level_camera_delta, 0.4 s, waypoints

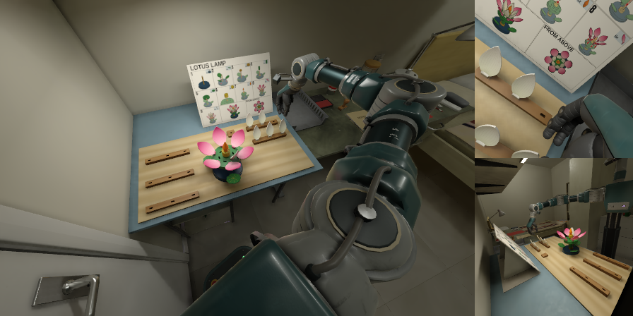R 218 495 605, 12 94 -33, -29 35 89, 20, tips 15 30 124, 24 64 126, 6 64 125, -10 40 66, -21 39 59. Base. Head -37 55. Camera 623, 0 82 57, 100 0 0

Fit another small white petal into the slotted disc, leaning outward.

R505547483500501499501t500500500i500499500m500500500r500500500l501500500 B500500500 E501500
